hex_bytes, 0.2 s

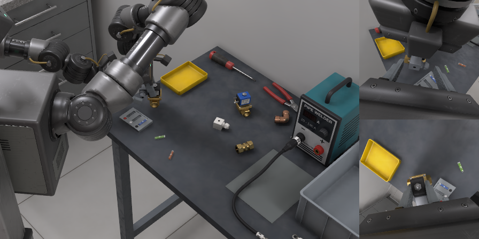R -64 1267 1413, 26 96 11, 3 11 -99, 30. L -110 1265 1400, 87 48 7, 3 10 -99, 76. Camera 1360, 1 71 71, 100 -2 0

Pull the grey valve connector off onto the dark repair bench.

800800800800800800FF28068018348008008004F2
